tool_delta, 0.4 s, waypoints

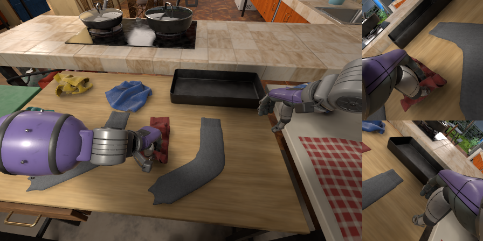R 260 352 312, 0 100 0, -19 0 98, 50, tips 15 15 124, 21 79 125, 4 80 125, -13 80 122. L -87 469 272, 2 100 3, -39 3 -92, 11, tips 16 -32 125, 21 -58 126, 4 -58 125, -13 -53 122. Base. Head 0 49. Camera 1304, 0 75 66, 100 0 0

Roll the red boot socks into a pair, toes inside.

R500500500500500500499t500500500i500500500m500500500r500500500 L500498494484501498497t499497499i500502499m500501498r500502500 B500500500 E500500
